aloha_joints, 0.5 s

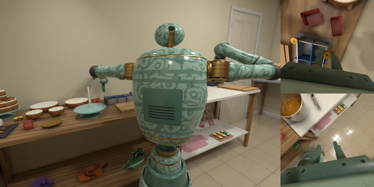R joints 85 68 -43 135 139 -135 96, 409 -293 1110, 40 2 -91, 25 -96 9, 40. L joints 87 89 -77 67 125 -111 150, 368 688 969, -1 0 -100, 70 72 0, 23. Torso joints 294. Base. Camera -697 -114 1222, 91 35 -22, 35 -93 -3
[1.519, 1.547, -1.339, 1.164, 2.187, -1.945, 2.618, 0.21, 1.475, 1.187, -0.750, 2.357, 2.421, -2.357, 1.680, 0.37, 0.294, 0.000, 0.000, 0.000]

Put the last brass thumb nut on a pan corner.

[1.469, 1.540, -1.367, 1.158, 2.165, -1.842, 2.566, 0.00, 1.475, 1.187, -0.749, 2.357, 2.421, -2.356, 1.679, 0.37, 0.294, 0.000, 0.000, 0.000]
